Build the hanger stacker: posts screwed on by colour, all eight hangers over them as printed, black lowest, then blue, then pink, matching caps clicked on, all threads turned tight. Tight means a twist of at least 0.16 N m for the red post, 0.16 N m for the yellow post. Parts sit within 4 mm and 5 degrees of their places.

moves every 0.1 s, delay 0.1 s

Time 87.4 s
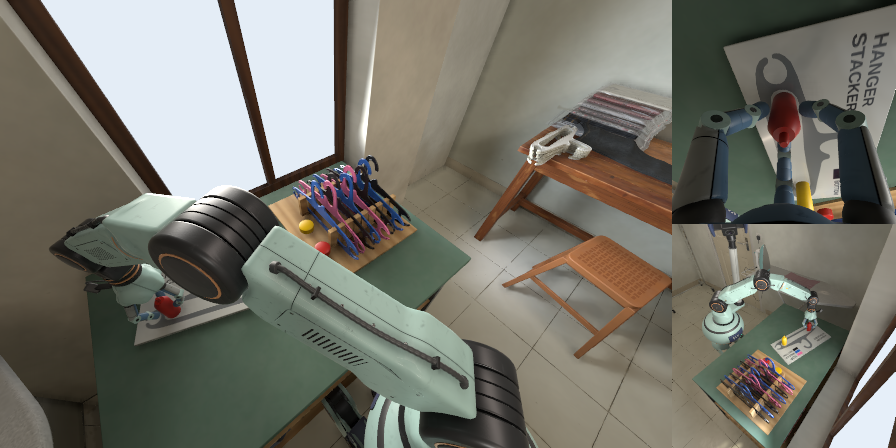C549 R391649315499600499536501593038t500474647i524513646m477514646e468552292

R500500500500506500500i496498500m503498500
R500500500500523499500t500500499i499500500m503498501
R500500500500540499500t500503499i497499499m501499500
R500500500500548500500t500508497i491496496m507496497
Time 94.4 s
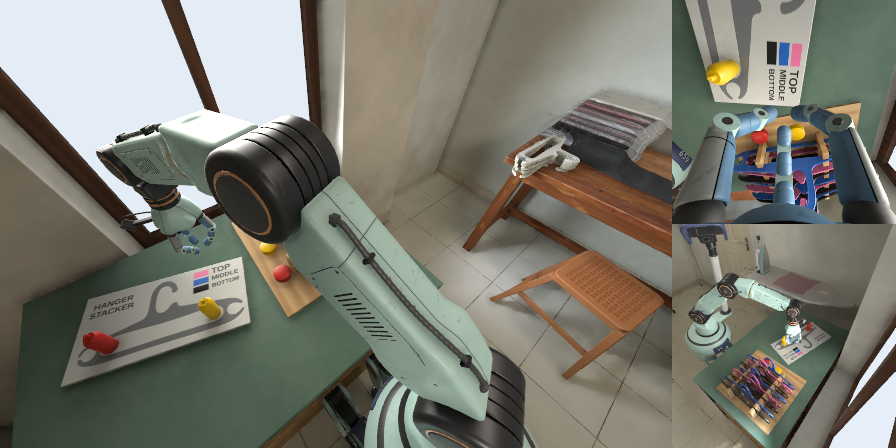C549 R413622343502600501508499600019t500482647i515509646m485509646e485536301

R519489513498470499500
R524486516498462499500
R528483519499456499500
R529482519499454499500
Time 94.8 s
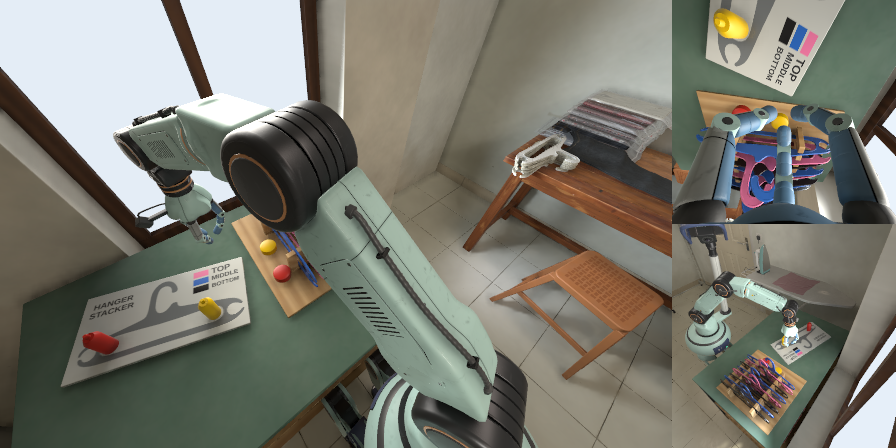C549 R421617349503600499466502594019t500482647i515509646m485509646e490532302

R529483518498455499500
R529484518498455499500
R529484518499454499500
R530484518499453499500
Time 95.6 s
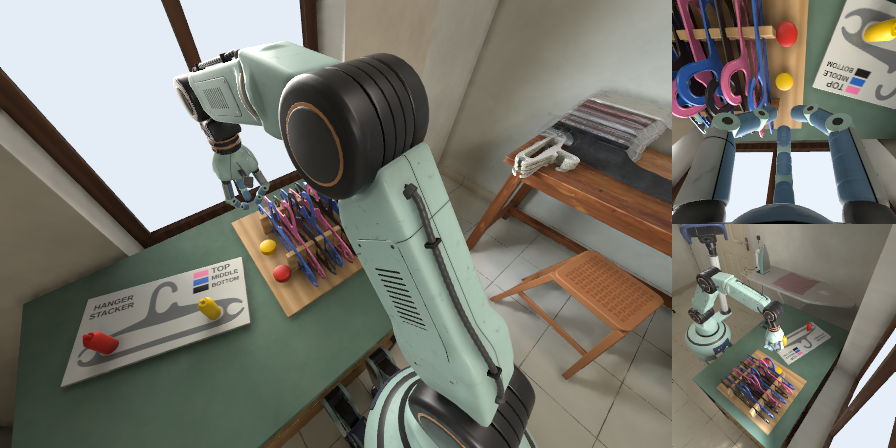C549 R447603365504600500401504483019t500482647i515509646m485509646e505523304

R518507511500471500500
R511510506500482499500
R506511504500490499500
R503507501
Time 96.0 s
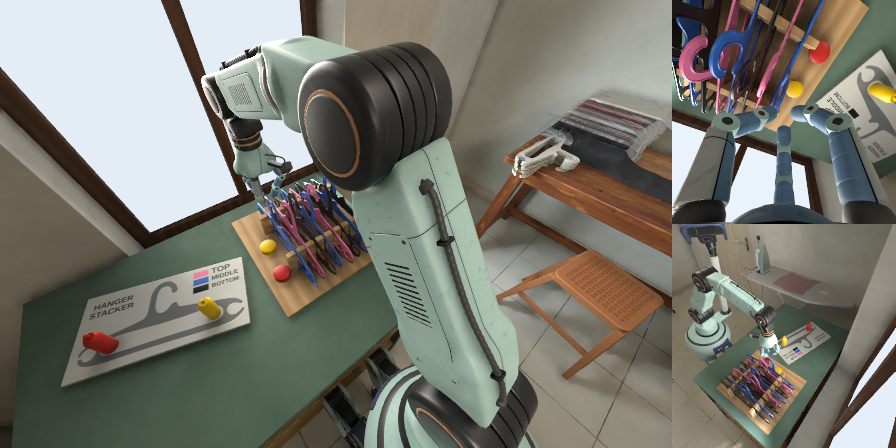C549 R455606370504600501418504443019t500482647i515509646m485509646e508522304

hold
hold
hold
R499505500
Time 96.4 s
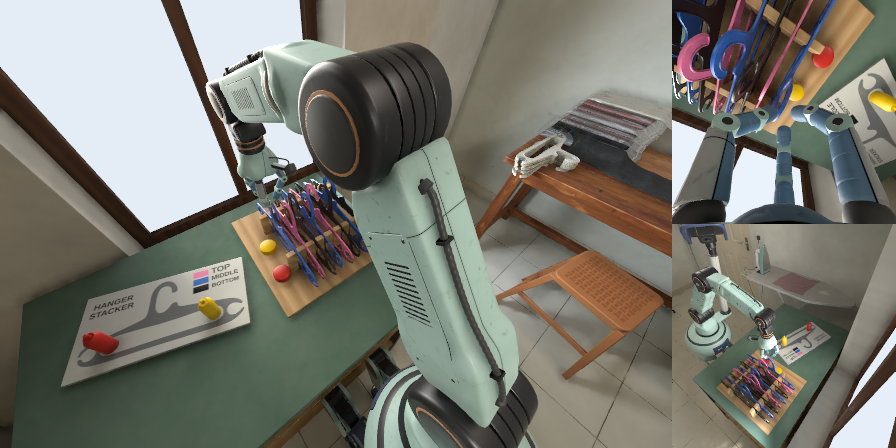C549 R456607370505600501420505440019t500482647i515509646m485509646e508522305

R499510500
R500514499
R500515499
R500512500
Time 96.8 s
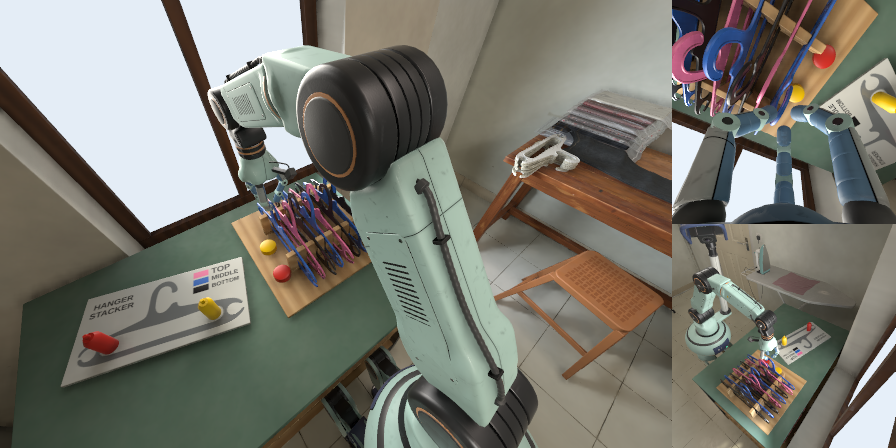C549 R456611370505600501420505440019t500482647i515509646m485509646e507523305

R500508500
R501504500
hold
R500500500
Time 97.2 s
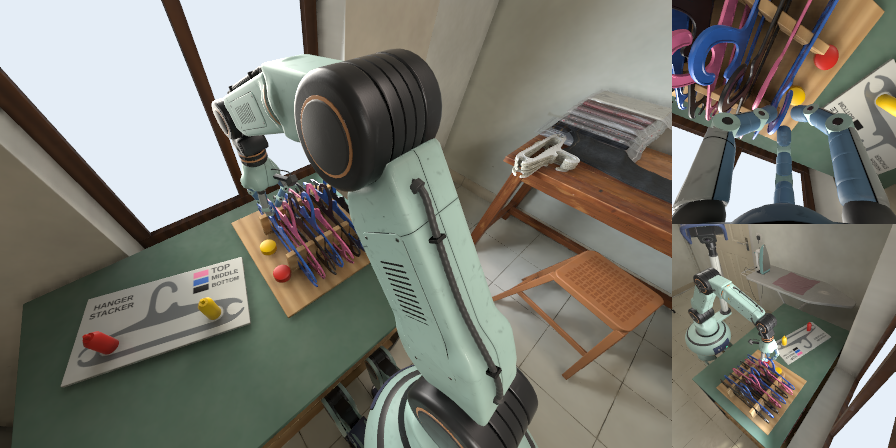C549 R456615370505600501420505440019t500482647i515509646m485509646e507523306

hold
Rt500505500i496498500m504498500
hold
Rt500505500i496498500m504498500
Rt500505500i496497500m504497500
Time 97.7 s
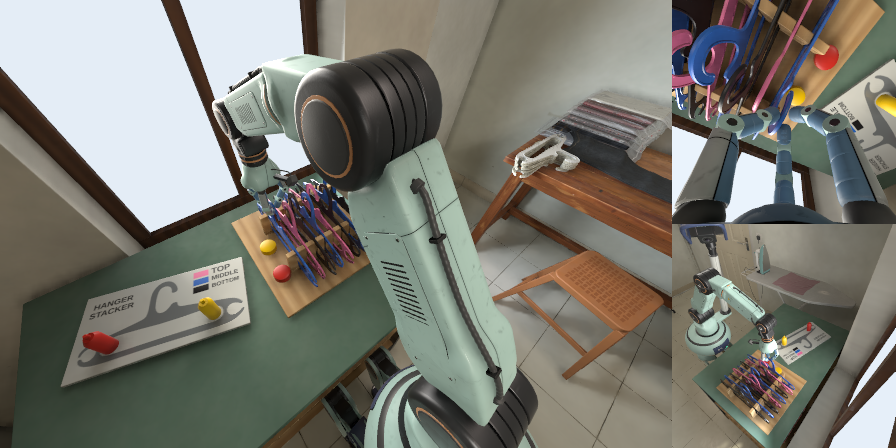C549 R456615370505600501420505440012t500486647i512507647m488507647e507523306

Rt500505500i496497500m504497500
Rt500500499i495497500m504497500
Rt500499499i500500499m505497499
Rm506496499
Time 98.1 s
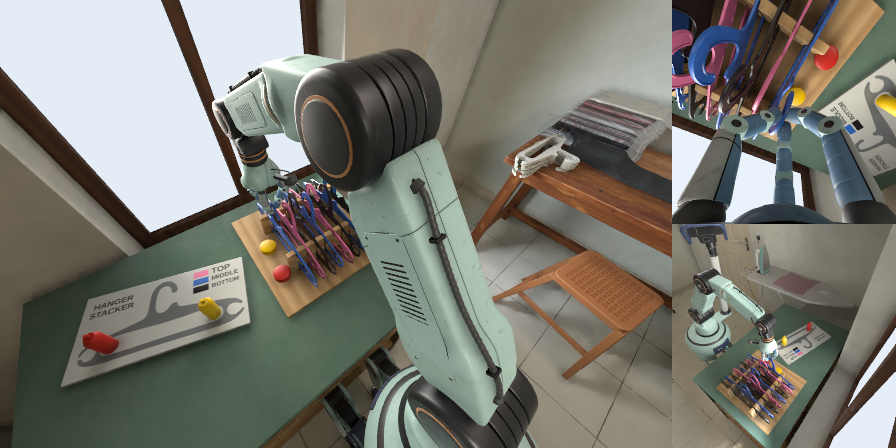C549 R456615370505600501420505440007t500487647i509506648m491506647e507523306

Rt500503499i496497498m503498498
Rt500509496i490494495m508495494
Rt500514493i484491491m512492490
Rt500514493i485490491m514490490
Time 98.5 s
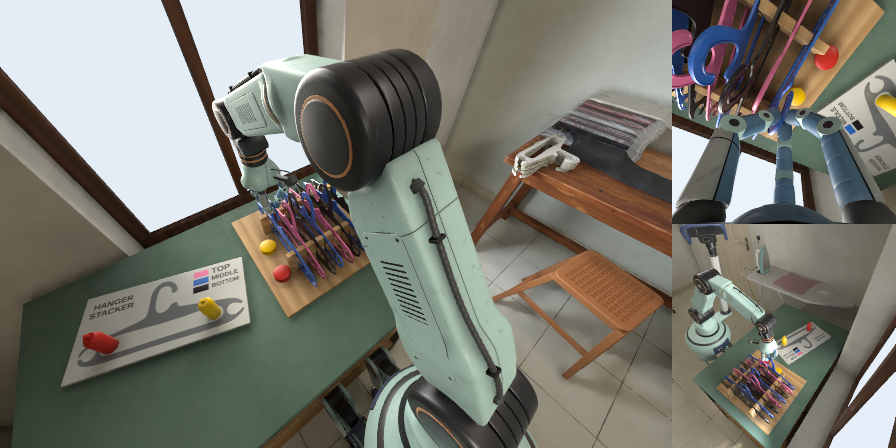C549 R456615370505600501420505440002t500488646i507504646m494504646e507523306

Ri485491490m514491490
R500497500
R500493500
R500484500
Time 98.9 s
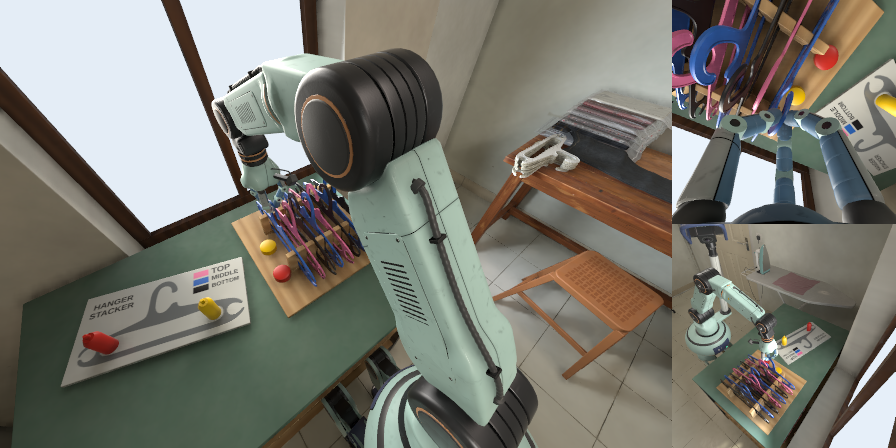C549 R456614370505600501420505440001t500489646i505504645m494504646e507523306

R500474500
R500462500
R500453500
R500446500
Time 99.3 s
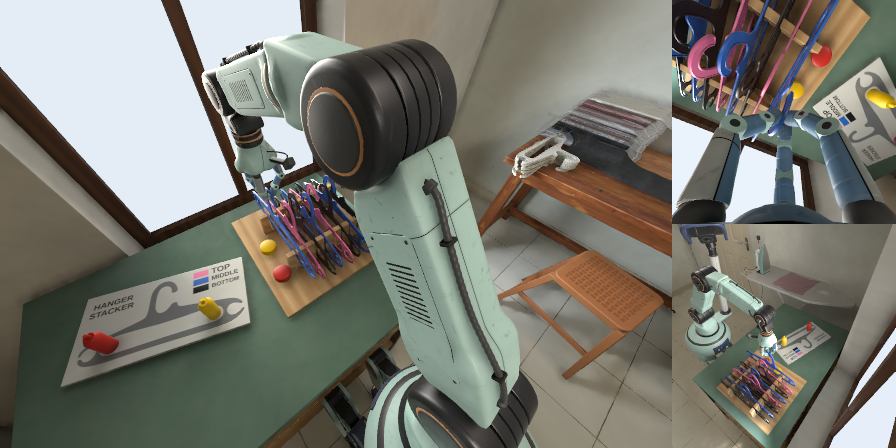C549 R456601370505600501420505440001t500489646i505504645m494504646e509521304

R500442500
R500442500500504500500
R501447499500510500500
R502456499500520500500
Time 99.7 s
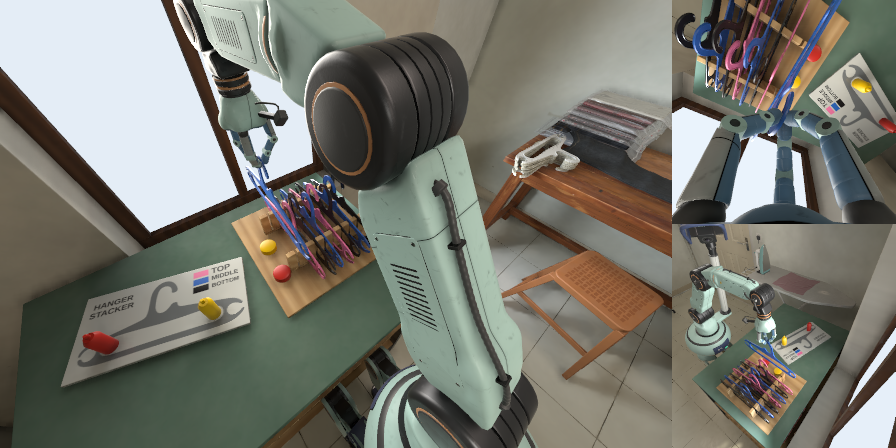C549 R456575370505600502417505444001t500489646i505504645m494504646e510520302

R502467499500530501500
R502478499500539502500
R503488499499545502500
R503494499499549502500
